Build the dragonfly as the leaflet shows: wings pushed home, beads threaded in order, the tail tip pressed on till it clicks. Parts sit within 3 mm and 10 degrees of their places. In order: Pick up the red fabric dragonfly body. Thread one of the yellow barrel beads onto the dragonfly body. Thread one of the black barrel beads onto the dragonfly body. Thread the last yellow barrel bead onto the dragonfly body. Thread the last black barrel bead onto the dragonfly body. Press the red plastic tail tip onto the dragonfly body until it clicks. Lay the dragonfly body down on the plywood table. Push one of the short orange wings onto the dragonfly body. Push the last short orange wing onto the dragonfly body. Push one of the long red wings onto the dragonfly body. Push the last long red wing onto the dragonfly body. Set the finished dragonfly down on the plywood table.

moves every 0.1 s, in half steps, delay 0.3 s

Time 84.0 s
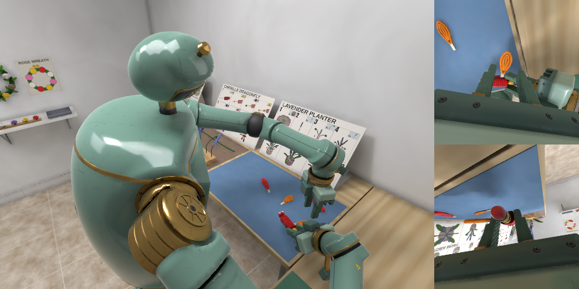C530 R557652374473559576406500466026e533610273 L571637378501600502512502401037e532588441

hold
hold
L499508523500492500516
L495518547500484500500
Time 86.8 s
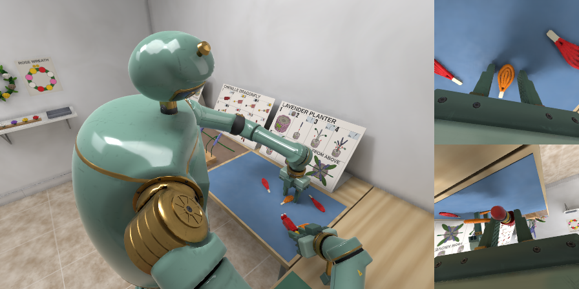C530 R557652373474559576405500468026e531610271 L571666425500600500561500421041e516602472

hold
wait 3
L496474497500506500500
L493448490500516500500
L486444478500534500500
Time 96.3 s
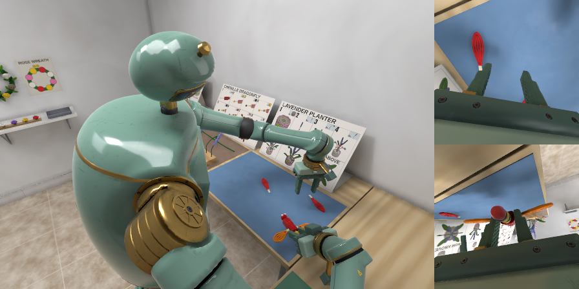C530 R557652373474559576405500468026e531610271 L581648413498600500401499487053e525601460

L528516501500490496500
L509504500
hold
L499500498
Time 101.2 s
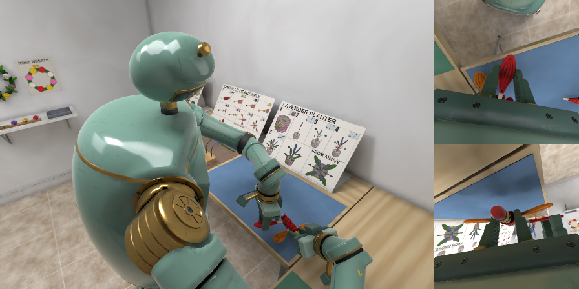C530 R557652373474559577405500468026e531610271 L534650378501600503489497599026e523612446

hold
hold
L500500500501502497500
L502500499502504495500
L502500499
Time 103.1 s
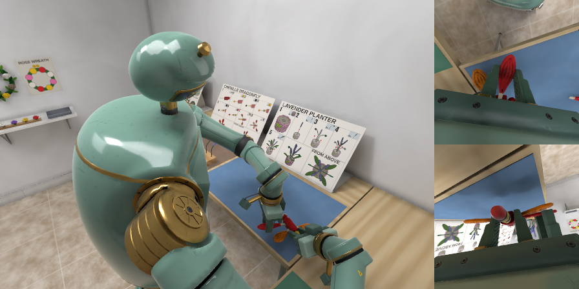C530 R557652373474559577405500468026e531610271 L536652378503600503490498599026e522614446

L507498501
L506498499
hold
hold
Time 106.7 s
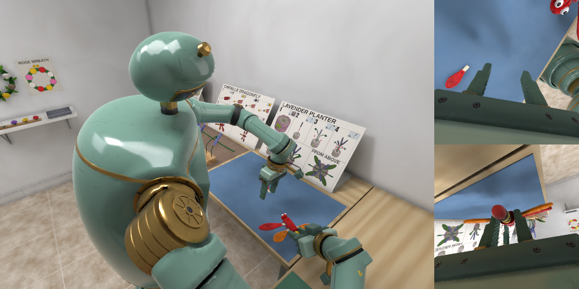C530 R557652373474559577405500468026e531610271 L543650413486599497426488434053e515594480

R483488511 L504500534502434504500
R483490511 L502500535503432505500
R484490508 L502498535503432505500
R483490511 L504498534503434505500
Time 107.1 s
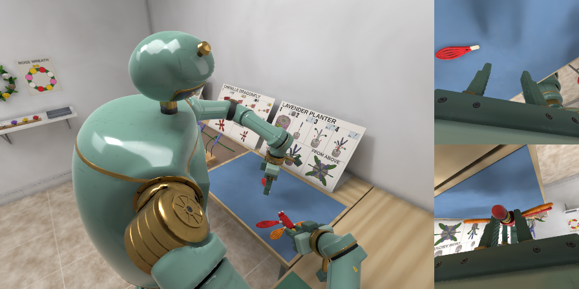C530 R554650374474559576405500468026e531610271 L544650422486599491476488404053e510590486

R485494515500502500500 L504496534503434505500
R484496517 L504496534500434504500
R484498517 L504496534500434504500
R482500518 L502496535501432506500
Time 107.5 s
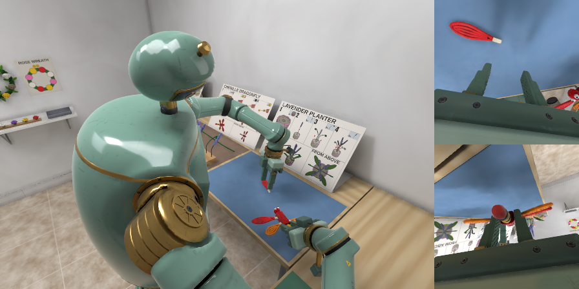C530 R551648376474559576405500468026e531610271 L545650429488598487522490403053e504588491

R482502518 L502496535499432507500
R485502519 L502494535498434505500
R483500520 L502494535498434505500
R487500518 L502494535497434506500
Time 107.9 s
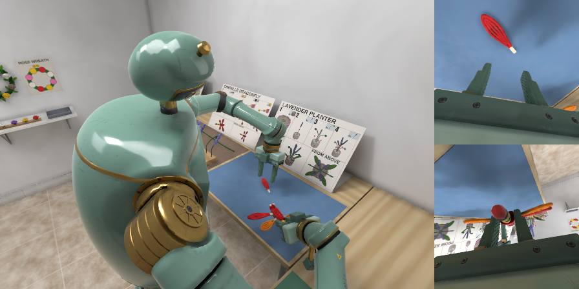C530 R548648380475559577405500469026e531611273 L546649436492598482568492427053e498585496

R490504514 L502494535497434506500
R493506513 L502494530497440506500
R493506513 L503494523496454505500
R493508513 L501506515497472504500
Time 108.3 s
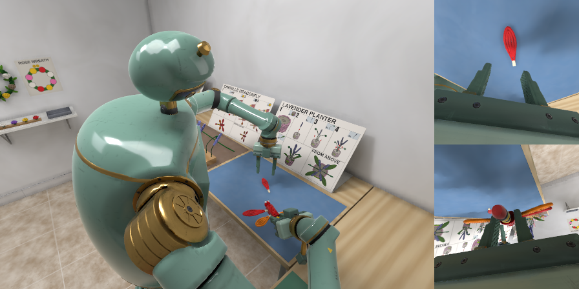C530 R545648385475559576405500469026e532613276 L547648444497597477596496471053e490582501

R495508512 L499528507
R496506509 L498540501
R494506510 L499542498
R496506509 L499534498
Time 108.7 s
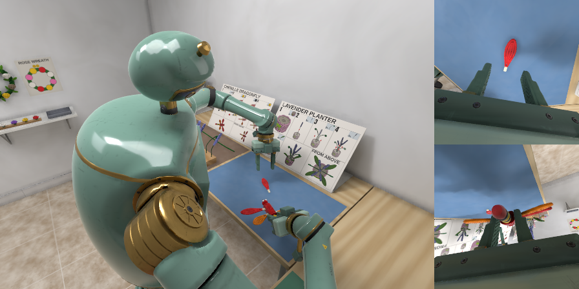C530 R543650388475559577405500469026e532614278 L548648451503597474599500513053e486581503

hold
L498502501
R497498499
hold
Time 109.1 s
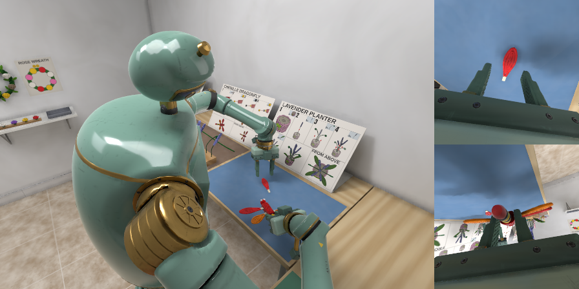C530 R542652390475559577405500469026e532616280 L548657451503597474599501513053e487584502

hold
L506518495500500500487
L511538492500502500500
L509538491
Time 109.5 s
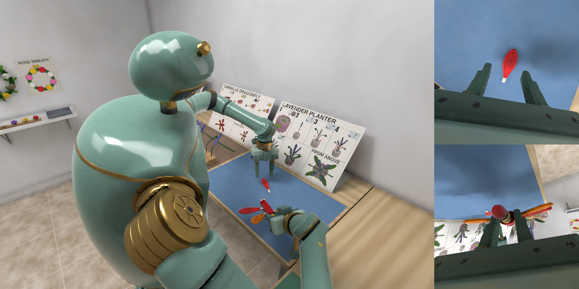C530 R542652391475559577405500469026e532616280 L548657451503597474599501513053e486585502

L503528492
L500516496
L499506498
hold
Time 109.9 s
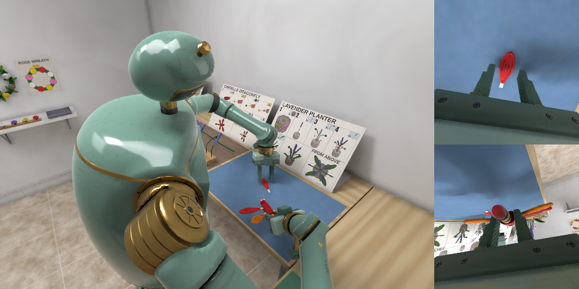C530 R542652390475559577405500469026e532616280 L550663449502597474599501512040e489588500

hold
L498500501499500498460
hold
hold
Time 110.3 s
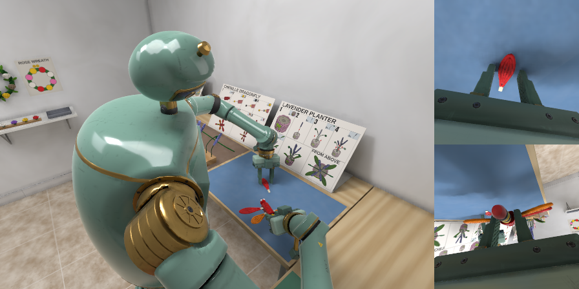C530 R542652390475559577405500469026e532616280 L550666449503597474599501512040e490589499

hold
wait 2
L502474495500504500500
L504452487502510499500
L508450464503528501500
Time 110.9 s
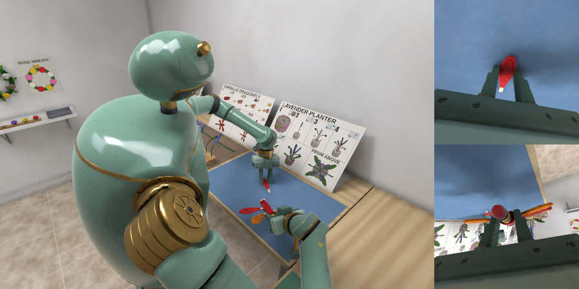C530 R542652390475559577405500469026e532616280 L550666449503596474599500512026e489589499

L514456441501548502500
L519462425501560502500
L522468416501566502500
L523468414501568502500
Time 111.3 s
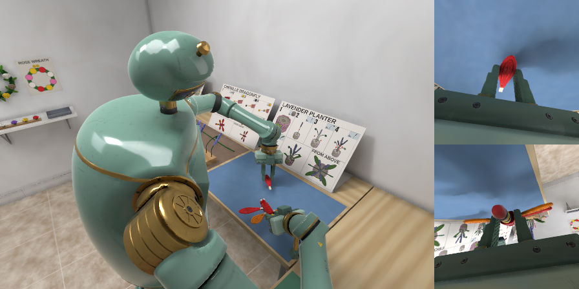C530 R542652391475559577405500469026e532616280 L551657443499597475600500496026e492587499

L522468416500568500500
L520470422500564500500
L519476429502558499500
L512496444502544499500
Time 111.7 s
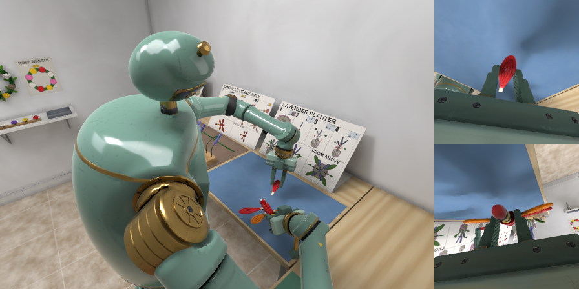C530 R542652391475559576405500469026e532616280 L555650427487597479588501453026e509587488

L502516461500528500500
L492524477500514500500
L487522489499504498500
L490514494
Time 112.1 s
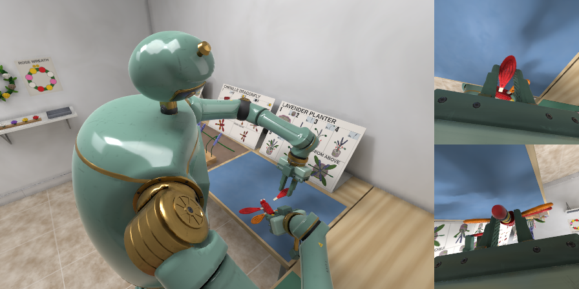C530 R542652390475559577405500469026e532616280 L559647411479597488558502419026e522586473

hold
hold
hold
hold
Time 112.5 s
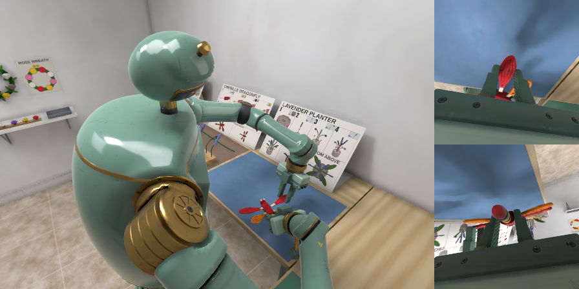C530 R542652390475559577405500469026e532616280 L557651408479597488555501417026e523589471

hold
L499498503
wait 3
L495500498501502502500
L492500497500504504500
hold
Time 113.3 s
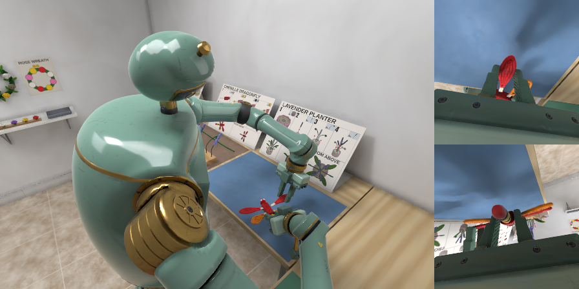C530 R542652390475559577405500469026e532616280 L557651409479597488555501417026e523589471

hold
hold
hold
hold
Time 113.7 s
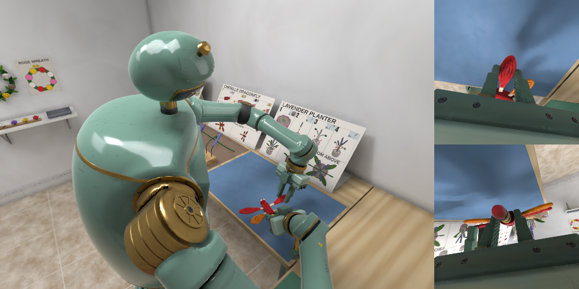C530 R542652390475559577405500469026e532616280 L557651408477597488554502416026e523589471

L499498498
L498498496
L496500497
L496500497
L496500497
L496498497
L495498498
L495500498
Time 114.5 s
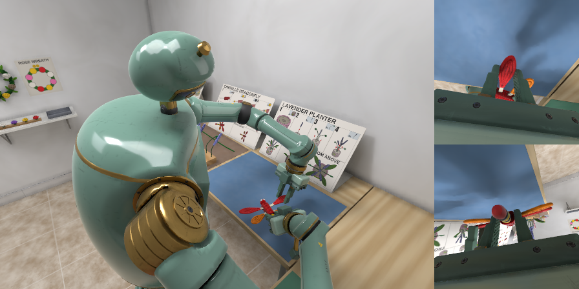C530 R542652390475559577405500469026e532616280 L556651408477597488554502416026e523589470

hold
hold
L499498498
hold
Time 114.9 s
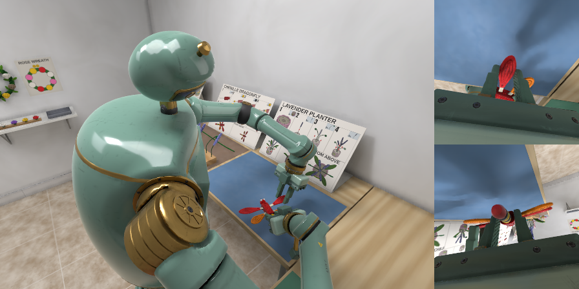C530 R542652390475559577405500469026e532616280 L556651407478597488554502416026e523589471

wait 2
L497498499
L495498498
L494498497
L493500495
L494500497
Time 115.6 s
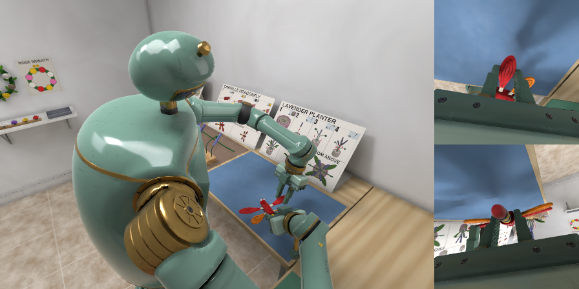C530 R542652390475559577405500469026e532616280 L555651407477597489554502416026e523589471

L494500497
hold
hold
hold
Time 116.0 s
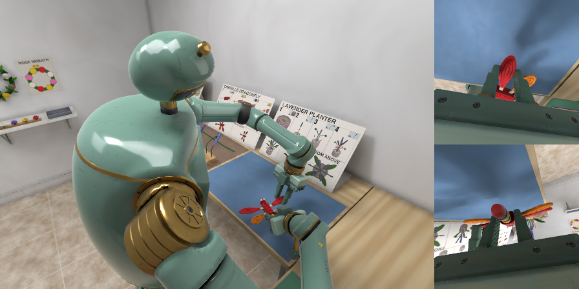C530 R542652390475559577405500469026e532616280 L554651406477597488554502416026e523589471

L499498498500500500510
L499498498500500500509
hold
hold
L502488504
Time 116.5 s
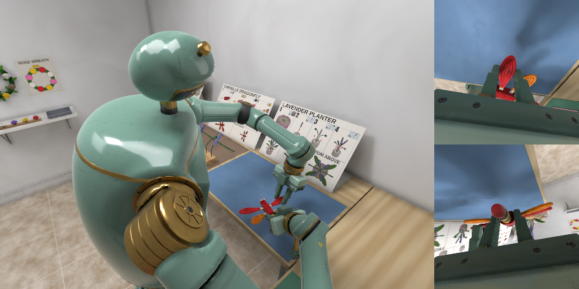C530 R542652390475559576405500469026e532616280 L554651406477597488554503416037e523589471

L507466505
L504450512500500500520
L492446524
R510504511 L476454537
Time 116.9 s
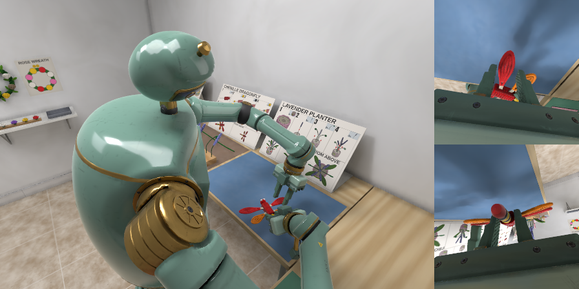C530 R542652391475559577405500469026e532616280 L554650406477597488554503416035e523588471

R529512530500494500500 L461464547e465484550
R545520547497490499500 L458474549
R555524553496490500500 L460480544
R549526547496492500500 L473486530
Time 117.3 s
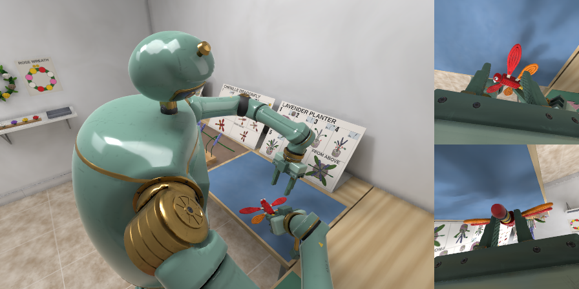C530 R543652391475559577405500469026e532616281 L552639411478597488554502416055e521581476

R536530535497494499500 L487494514
R523534522499496498500
R511534508 L499500498500500500500
R503526501
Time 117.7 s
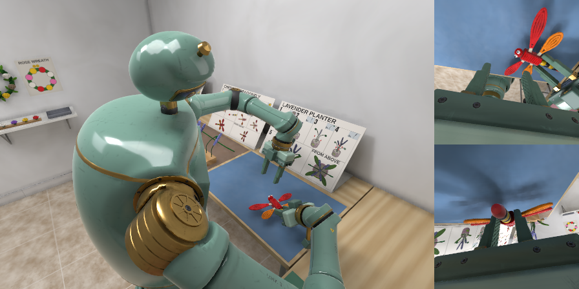C530 R553658402468561573408498461026e538615297 L545634421478597488554502416055e514579486

hold
hold
hold
R500502500499500498506
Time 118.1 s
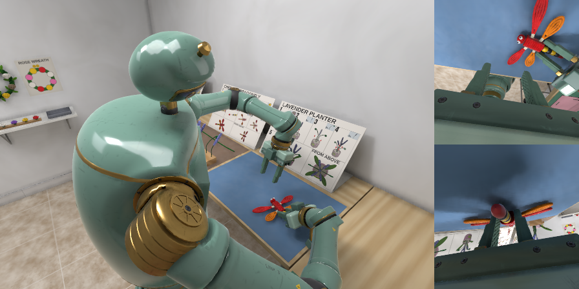C530 R557665405467561572409499460026e538617304 L544634421478597488554502416055e513578486

hold
hold
hold
hold
hold
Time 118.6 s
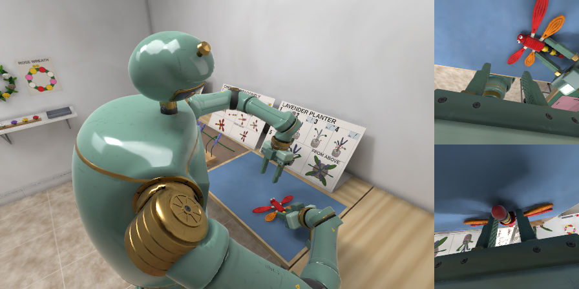C530 R557665405467561572409499460032e538617304 L544634421478597488554502416055e513578486

R502496495500500500500
R506488486
R510480477500500500523
R512474471
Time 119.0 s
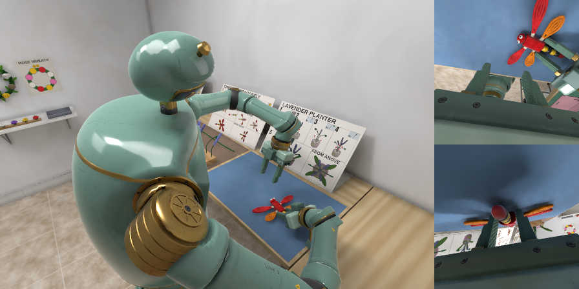C530 R557665405467561572409499459032e538617304 L544634421478597488554502416055e513578486

R510464468
R511454460
R512440453
R513426446
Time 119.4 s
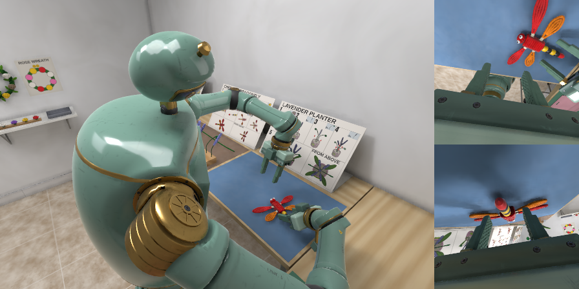C530 R559660399467561572409499460055e539615300 L544634421478597488554502416055e513578486

R511426447
R509436452
R506454468
R502480487
